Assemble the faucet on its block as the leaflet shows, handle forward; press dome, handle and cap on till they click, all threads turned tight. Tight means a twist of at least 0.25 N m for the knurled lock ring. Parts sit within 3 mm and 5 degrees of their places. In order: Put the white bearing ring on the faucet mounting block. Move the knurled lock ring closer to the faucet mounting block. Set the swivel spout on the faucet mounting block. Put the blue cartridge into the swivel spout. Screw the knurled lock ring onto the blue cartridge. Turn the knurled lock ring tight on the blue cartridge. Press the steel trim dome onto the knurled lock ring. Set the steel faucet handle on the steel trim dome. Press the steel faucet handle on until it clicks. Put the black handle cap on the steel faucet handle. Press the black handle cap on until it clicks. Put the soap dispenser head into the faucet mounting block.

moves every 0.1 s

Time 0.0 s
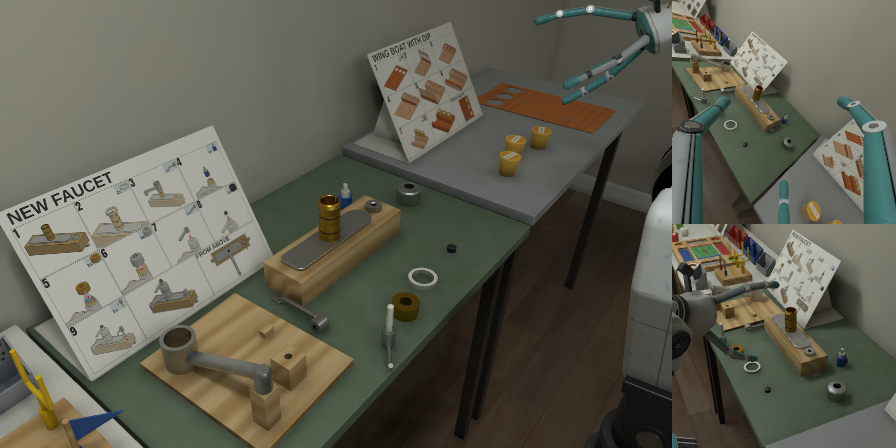C534 R602584505413547511515504599175t500404700i583548700m417548700e699630480

R500499498
R500497498
R501492498e493500503
R501485498e490496505
R501477497e488489506
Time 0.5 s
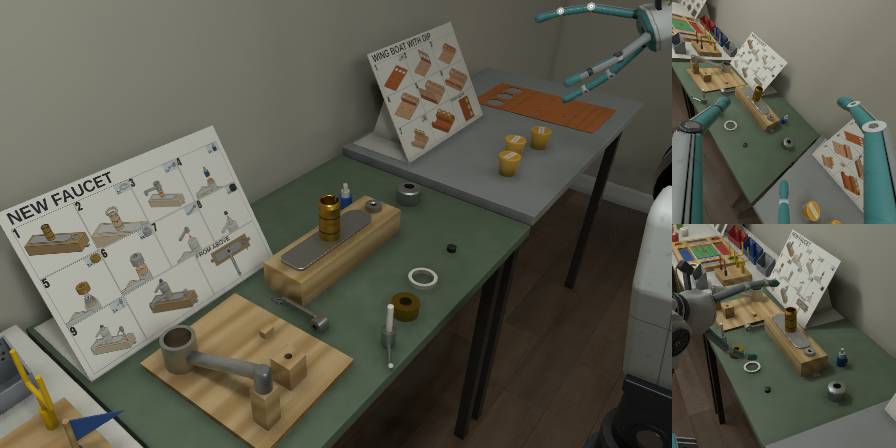C534 R602582505412547511515505599175t500404700i583548700m417548700e698629481

R501471497501500500500e489482506
R500465498e490475508
R500463498e492472508
R500466498500500500500e494473505
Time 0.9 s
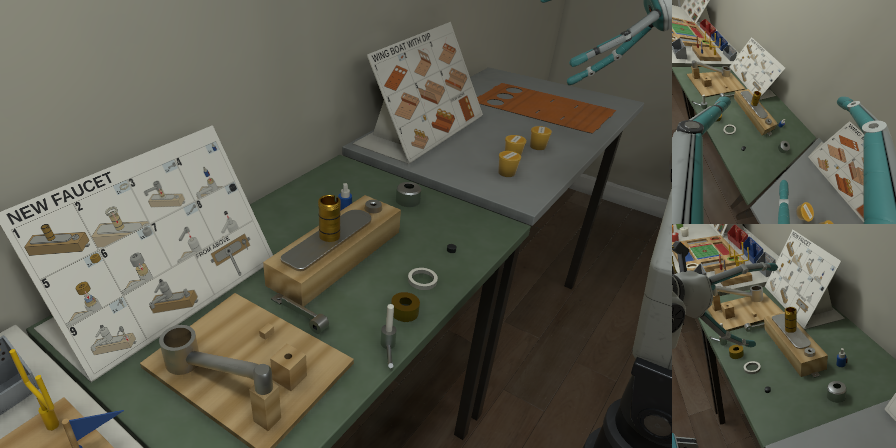C534 R602572504412547511514504599175t500404700i583548700m417548700e694621484

R500469498e495475502
R500470498e496476500
R499470498e495476500
R499469499e495475500
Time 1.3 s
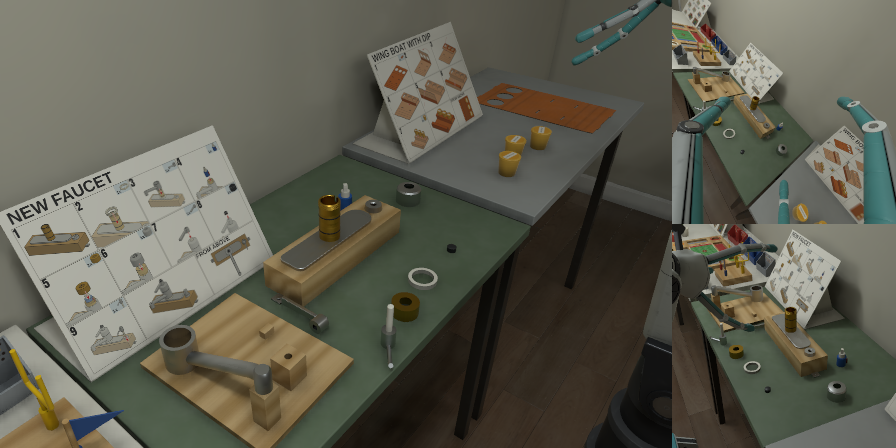C534 R602563504412547511514504599175t500404700i583548700m417548700e693612485

R499468499e495474501
R500468499e496474501
R500471499e496477500
R500473498e496478499
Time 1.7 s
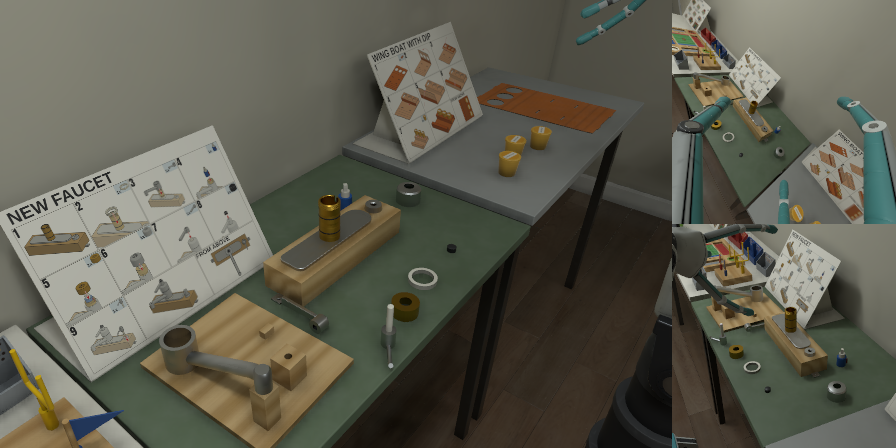C534 R602553505412547511514504599175t500404700i583548700m417548700e692603486

R499473498e495478500
R499473498e495478500
R499474499e494479500
R500473499e494479500
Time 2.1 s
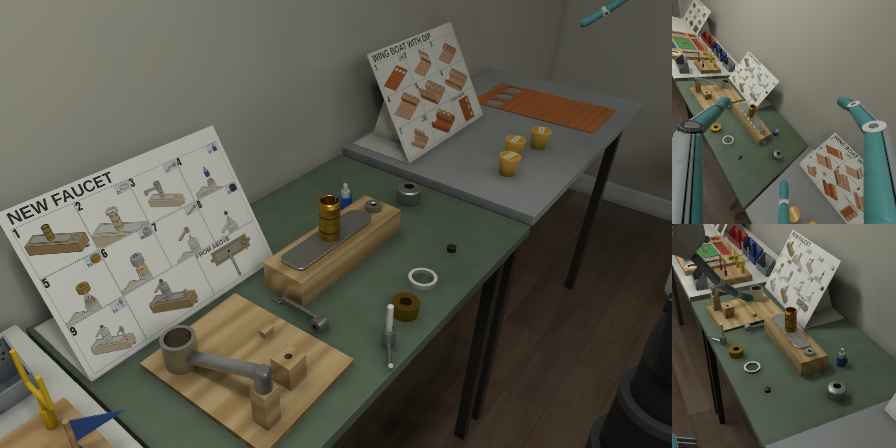C534 R602545505412547511514504599175t500404700i583548700m417548700e691595486

R500475499e493481499
R500479498e492485498
R499486498e492492498
Re493497499
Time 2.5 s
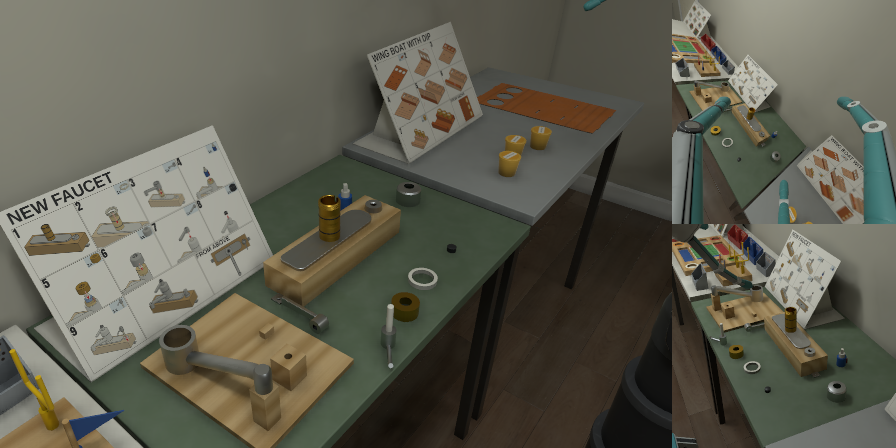C534 R602539505412547511514504599175t500404700i583548700m417548700e688589486

hold
hold
hold
R490516490498502495500t500503500i497499500m503499500e512503489
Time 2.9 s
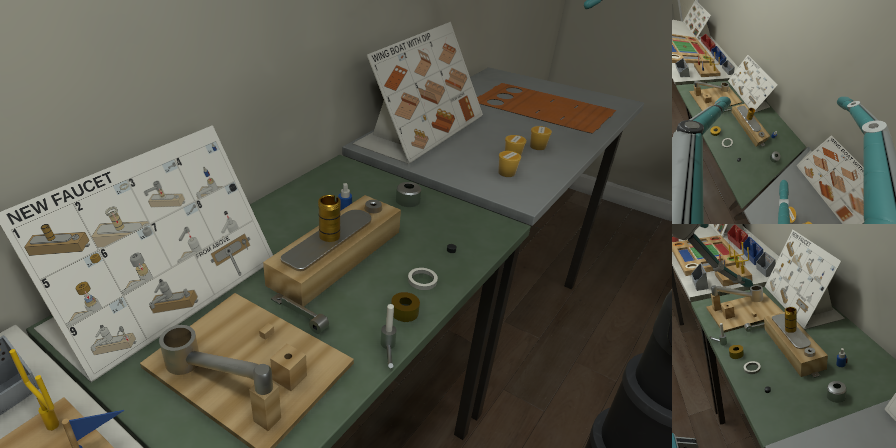C534 R602538505412547511514504599175t500404700i583548700m417548700e688589486

R480535482497504491500t500509500i492496500m508496500e516506483
R472550475496505488500t500512500i490494500m510494500e516509481
R469556472496505487500t500511500i491494500m509494500
R468558472496505486500t500511500i491494500m509494500
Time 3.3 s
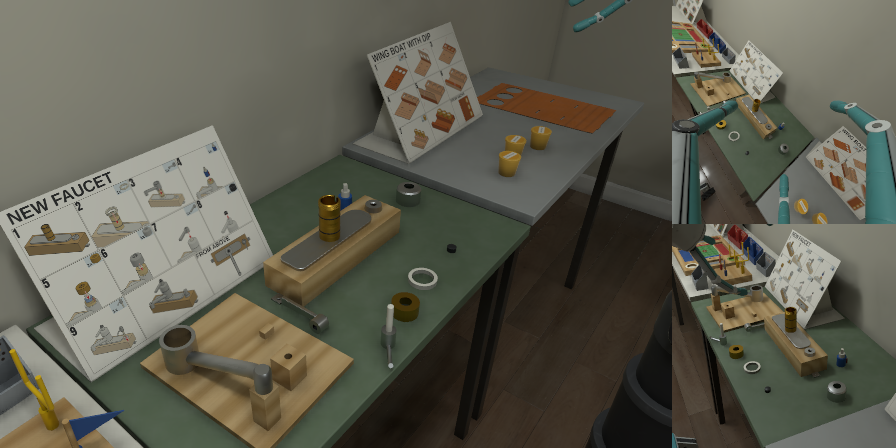C534 R595552499419557513520506598153t500417700i572541700m428542700e692590482

R468558472496505486500t500511500i491495500m509495500
R468558472496506486500t500511500i490495500m509495500
R467558472496506486500t500511500i490495500m510495500
R467558472496506486500t500511500i490494500m510495500
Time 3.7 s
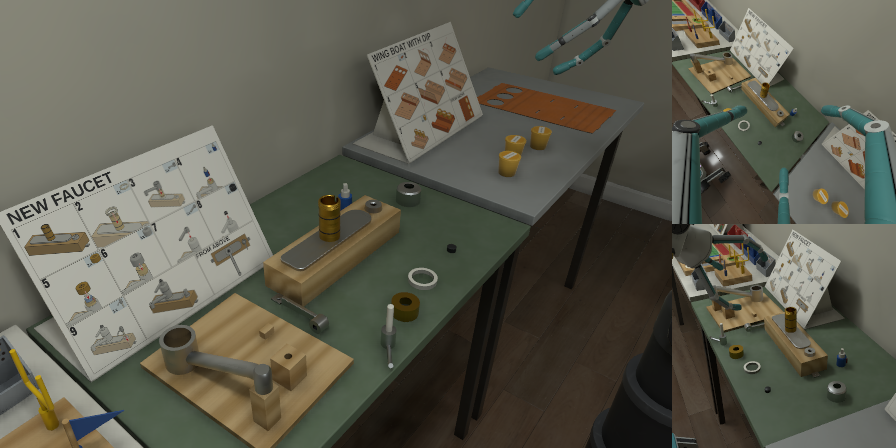C534 R586572491429569515527507596124t500432700i559535700m440535700e694588481

R467558472496505487500t500511500i491494500m510494500
R469556473496505488500t500511500i490494500m510494500e495471520
R470552475496504488500t500511500i490494500m510494500e487470527
R472550476496505489500t500511500i490494500m510494500e473485527
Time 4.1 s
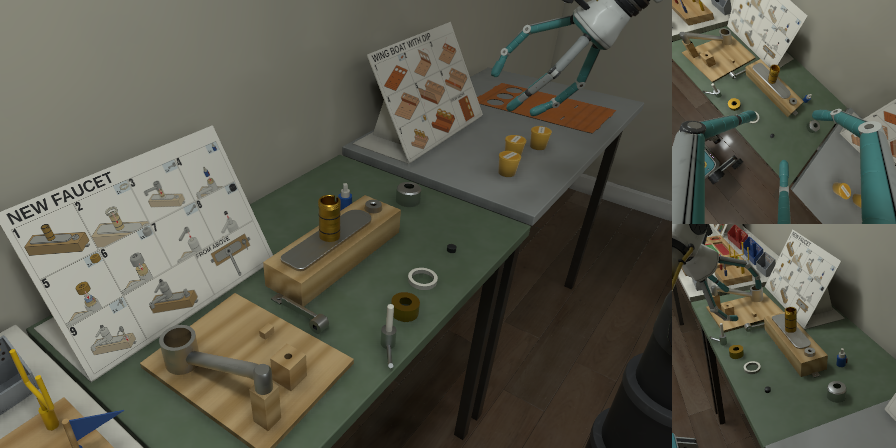C534 R577591483441579516533506594094t500447700i547527700m453527700e693577489

R473548478496505489500t500501500i499500500m501499500e457511522
R472548477496505489500t500513498i484491498m516491498e445534515
R469551475496505488500t500503500i497499500m503499500e437543509
R467555473496505487500t500502500i498499500m502499500e435542504
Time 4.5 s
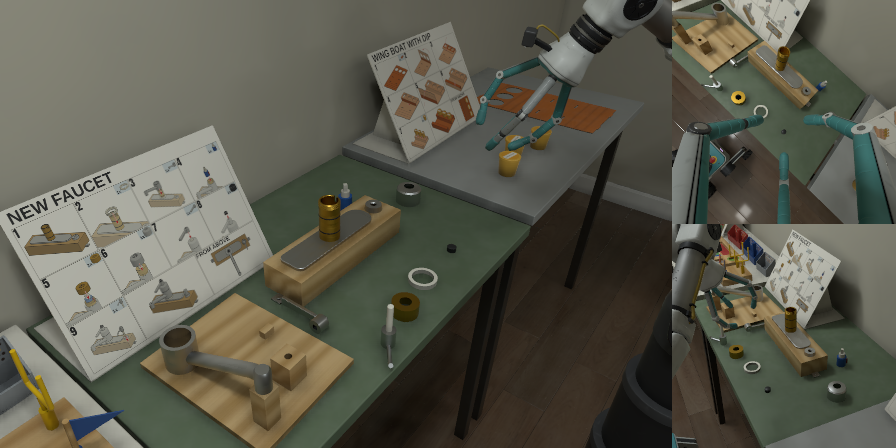C534 R570605477451586515539506592069t500458699i535520699m465520699e676584495

R466557472496505486500t500498501e437533503
R467559472496505486500e442521504
R467559473496505486500e445517501
R469557474497505487500e450514499
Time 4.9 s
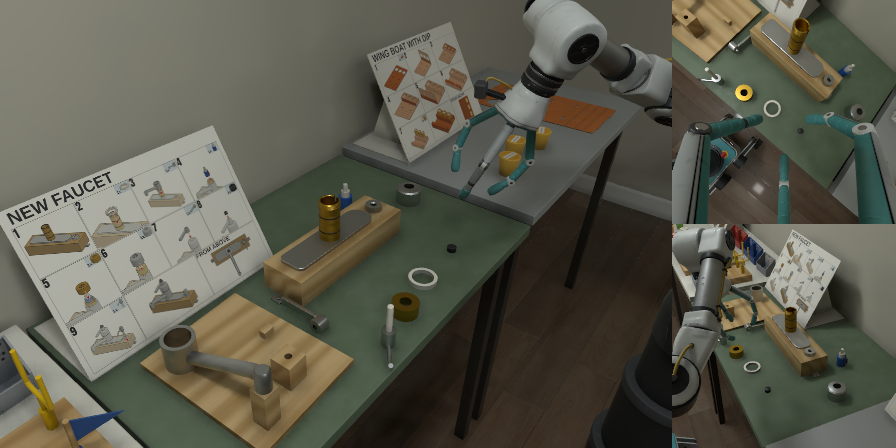C534 R560624469465593513545504589074t500457700i538522699m463522699e655594496

R475545479497504489500e461508499
R483531485498503493500e475504499
R491517491
R496508495
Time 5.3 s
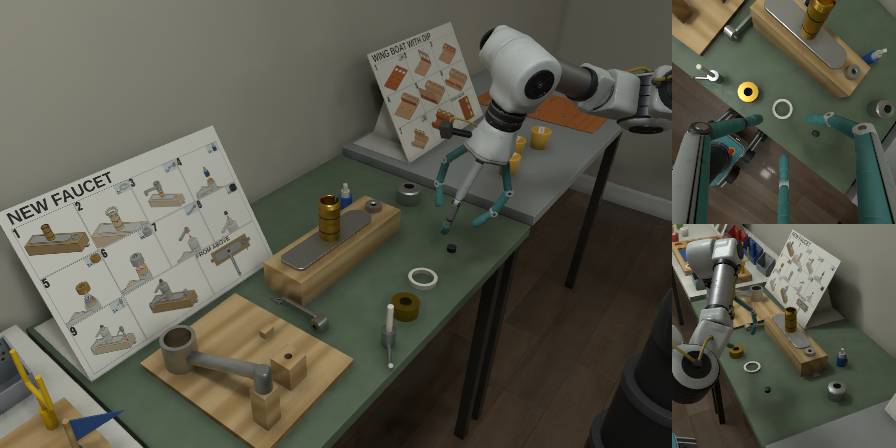C534 R553639463477597512549501587074t500457700i538522699m463522699e644597495

hold
R499500498500500500500
R500499498
hold
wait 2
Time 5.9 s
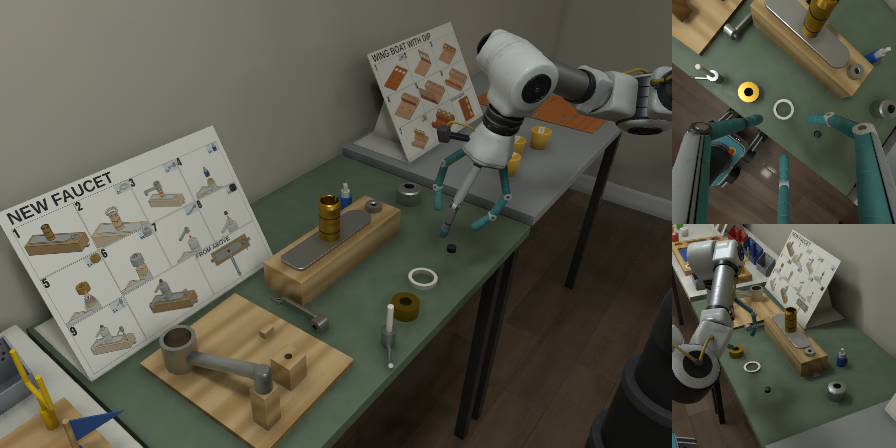C534 R553640462477597512549501587074t500457700i538522699m463522699e643597495

hold
R500498498
R500498497
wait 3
R499501499500500499500
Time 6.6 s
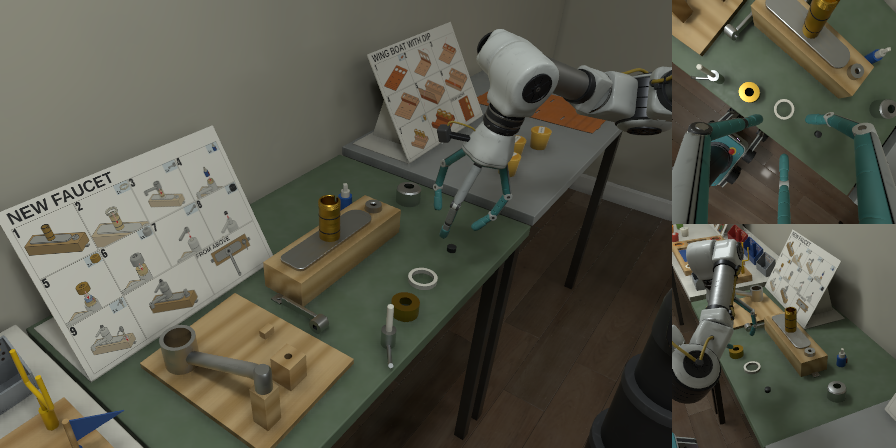C534 R553640462477597512549501587074t500457700i538522699m463522699e643597495

R492515502498500496500
R485532506496500492500
R480548508494500489500
R479556509494500488500
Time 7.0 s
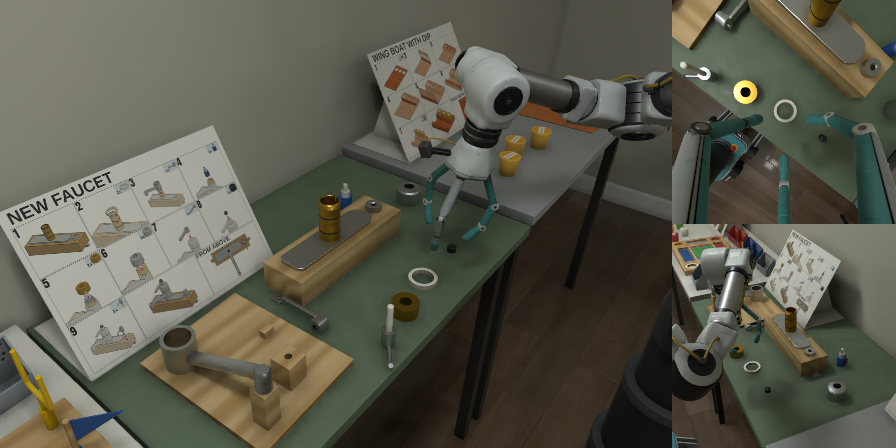C534 R549650464486599507549501587074t500457700i538522699m462522699e639599493

R480559509494500488500
R481558508494500489500
R485553506495500491500e482514486
R490544504497500493500e487513487
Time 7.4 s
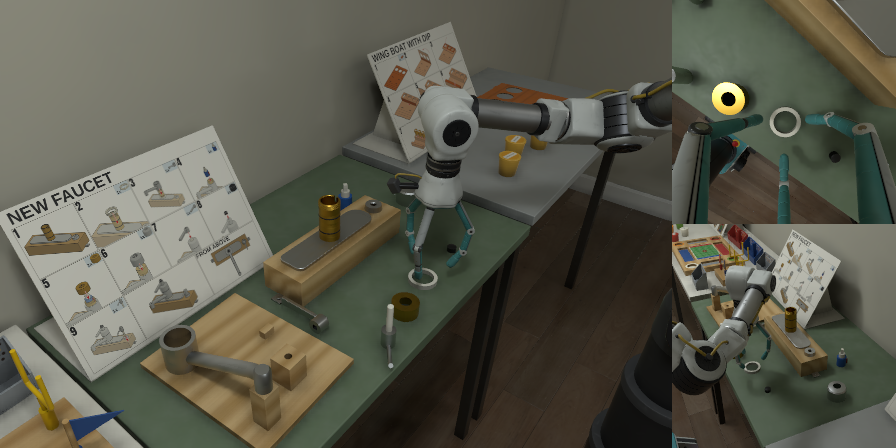C534 R544669466498600501550500587074t500457700i538522699m462522699e632604489

R496531501
R498519500
R500510499500500500500
R500504499
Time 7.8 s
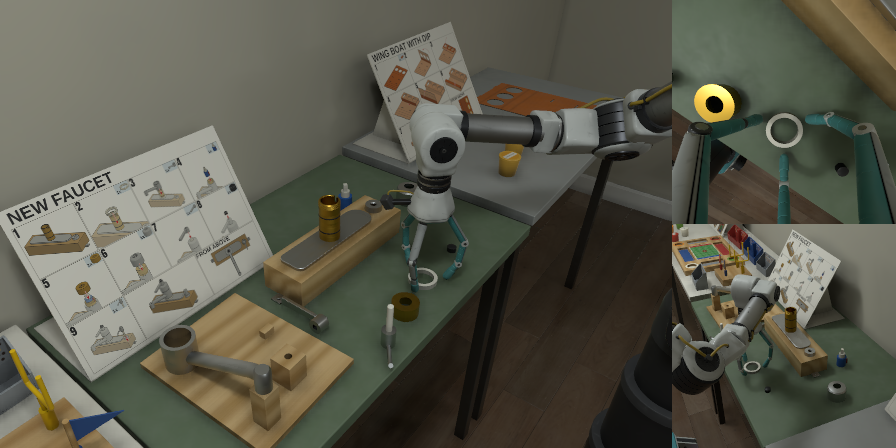C534 R543675466501600500550500587074t500457700i538522699m462522699e630606487

hold
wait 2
R500500499t500506500i495497500m505497500
R500501499t500511500i490494500m510494500
R499502499t500506500i495497500m505497500
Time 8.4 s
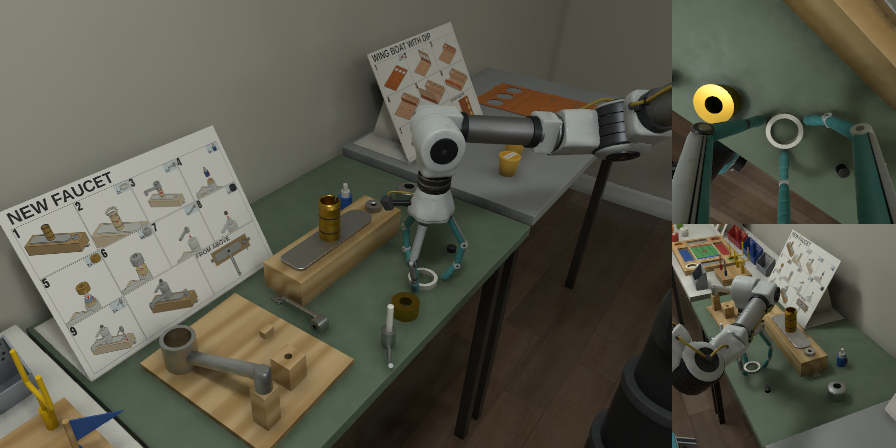C534 R543676466500600500550500587062t500463700i533519700m467519700e630606487

R499502499t500507499i492495499m508495499
Rt500503500i498499500m502499500
Rt500504499i495497499m505497499
Rt500512497i486492496m515491496
Rt500519495i476486493m525486493
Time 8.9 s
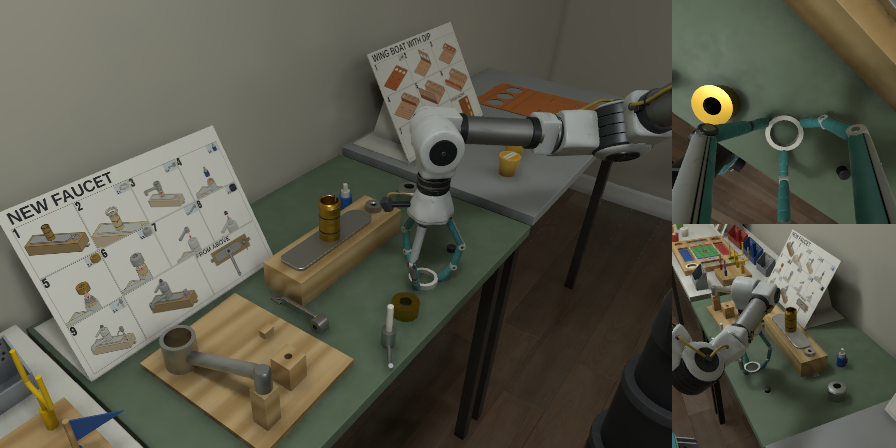C534 R543677466500600500550500587052t500469699i528517699m471517699e630607486

Rt500521495i474484492m527485492
Rt500520495
R500497499i474485492
R500485499t500519495
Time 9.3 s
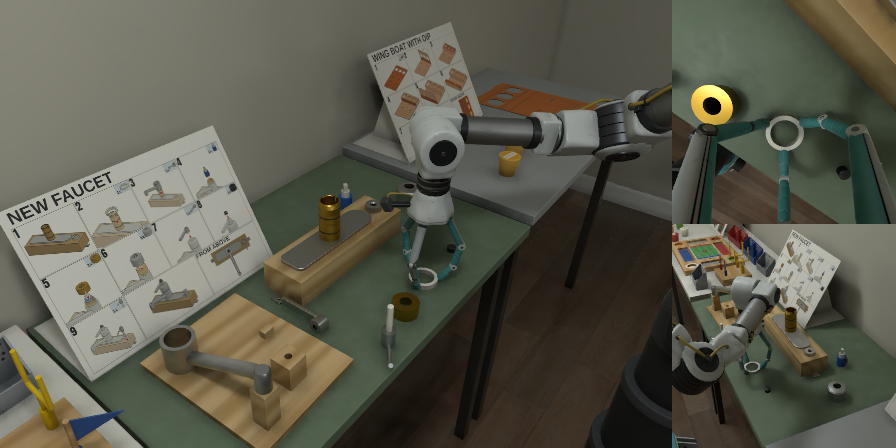C534 R543676466500600500550500587051t500469699i528516699m472517699e630607486

R499470500
R493452502
R486440504e480477516
R475436507i472486492e468463523
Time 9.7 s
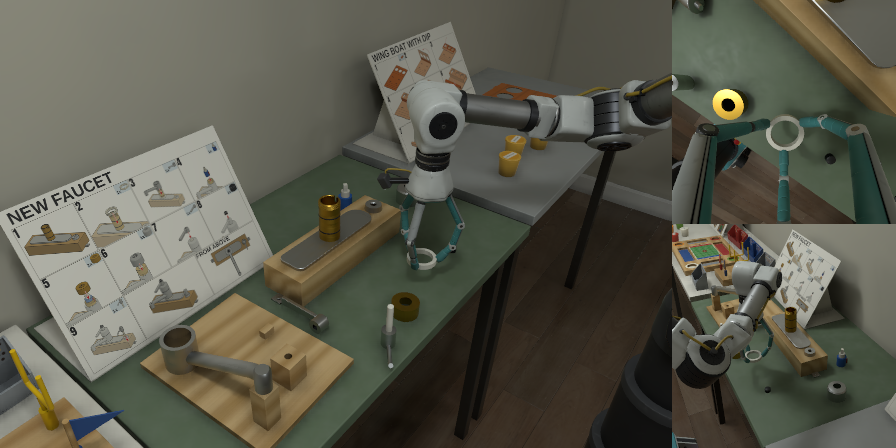C534 R540662468500600500550500587051t500470698i529516699m472516699e627603489

R466437509e460455524
R458441512e454449522
R452445514e451447517
R447450516i472486492m528486492e449450510
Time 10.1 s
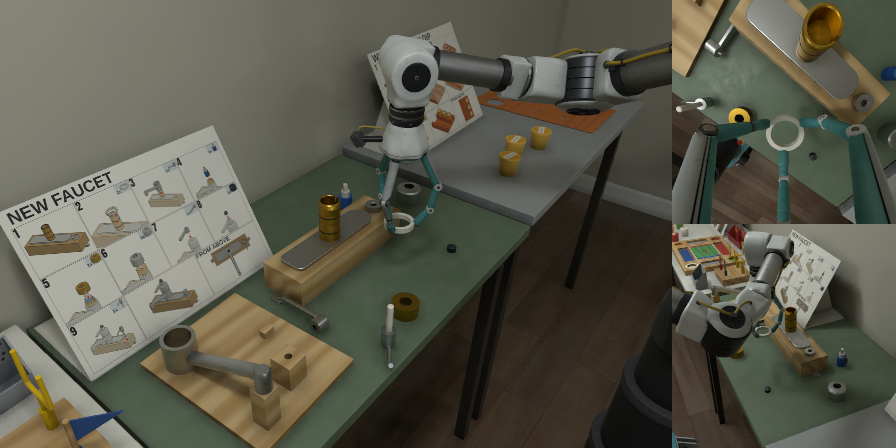C534 R529646471500600500549500587051t500470698i528516699m471516699e613588496

R443455518e449456502
R440461518499500500500
R438468519
R441480518
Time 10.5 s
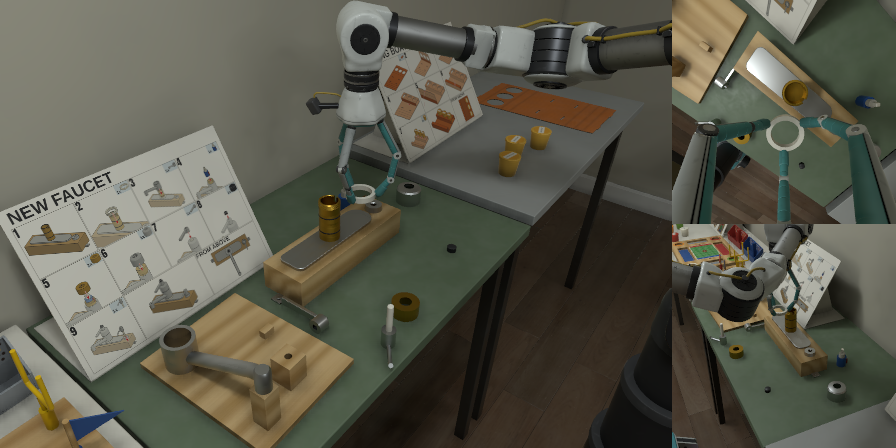C534 R508633478501600498549501587051t500470698i528517699m471517699e596575495

R448493516
R464504510
R480509505t500517496i472487491m529487491
R492508501
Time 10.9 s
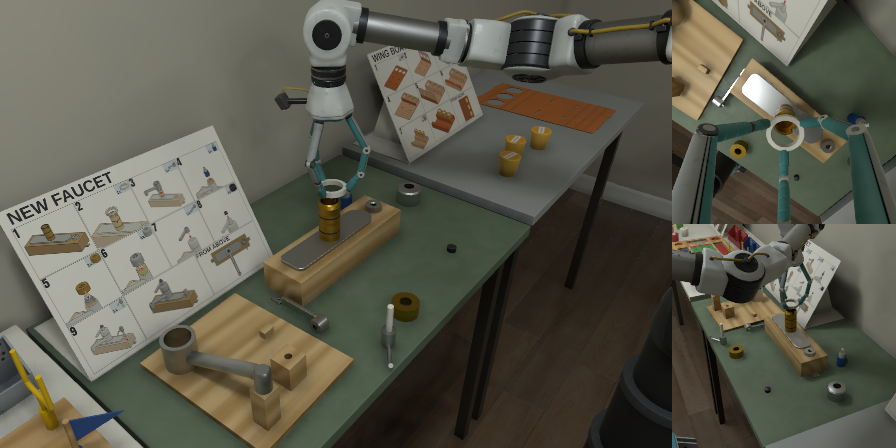C534 R497634481501600498550501587051t500470698i528517699m472517699e585570489

hold
R500502499
hold
R501499499501500500500
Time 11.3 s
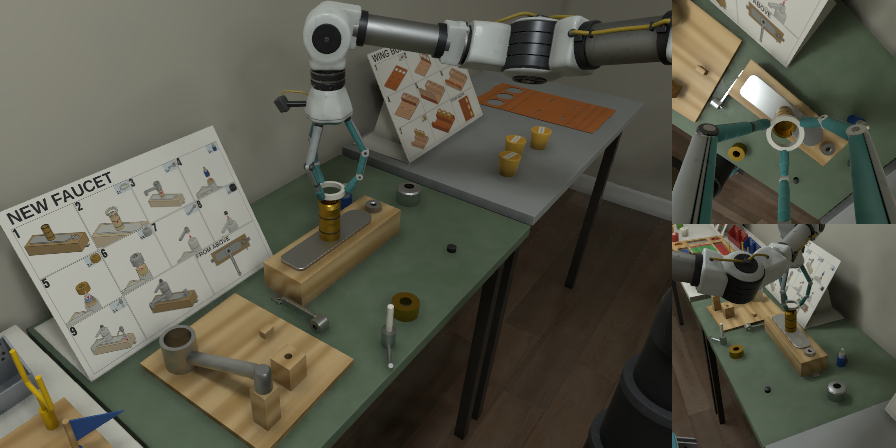C534 R496635481501600499549501587051t500470698i528517699m472517699e585571489

hold
hold
R500499498i471488491
hold
hold
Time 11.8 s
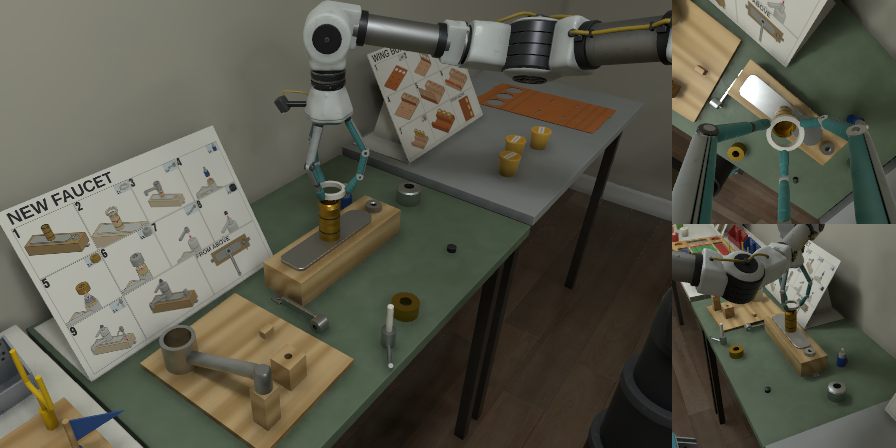C534 R496635481501600499549500587051t500471698i528517699m471517699e585571489

R499504497501500500500i472488492m529488491
R498508496
R498511496
R499510497501500499500
